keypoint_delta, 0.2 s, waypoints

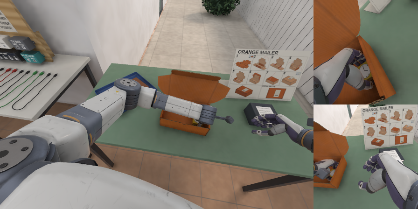R 414 466 266, -57 77 29, 46 0 89, 39, tips 15 20 124, 21 74 125, 4 74 125, -12 75 122, -27 77 109. L 238 609 386, 0 100 0, -26 0 -97, 62, tips 15 -8 125, 21 -86 126, 4 -85 125, -13 -85 122, -28 -93 108. Base. Head 24 51. Camera 1409, 0 77 64, 100 0 0

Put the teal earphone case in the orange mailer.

R500500500498500496502500504t500500500i500500500m500500500r500500500l500501500 L500499500499500497501500505t500501500i500500500m500499500r500498500l500504501 B500500500
